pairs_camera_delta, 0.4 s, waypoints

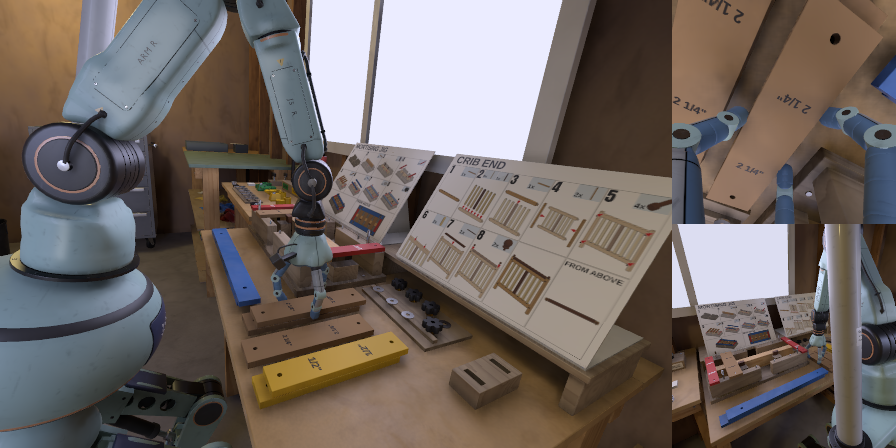R -63 157 628, -8 96 28, -46 -28 84, 76, tips 0 -47 147, 39 23 147, -39 23 147. Base. Camera 340, 8 -96 -28

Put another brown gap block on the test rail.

position x=+1 y=-12 z=-3 grip=-18 thumb thumb_x=+0 thumb_y=+8 thumb_z=-2 index index_x=-7 index_y=-6 index_z=-1 middle middle_x=+7 middle_y=-6 middle_z=-1 | base forward=+0 left=+0 turn_left=+0.0
